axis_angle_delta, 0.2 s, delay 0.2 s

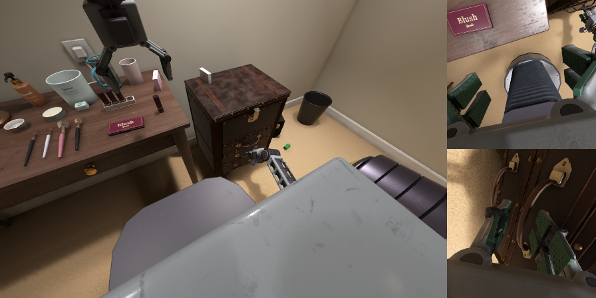R 520 -486 312, 61 -1 -79, 79 -1 61, 40. L 506 -34 957, 0 0 -100, 0 -100 0, 112. Camera 90 -37 1151, 54 -29 -79, -48 -88 0

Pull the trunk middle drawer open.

right position: 1.9 0.0 -2.1
left position: 0.0 0.0 0.0; rotation: -0.91 -0.30 0.27 0.1
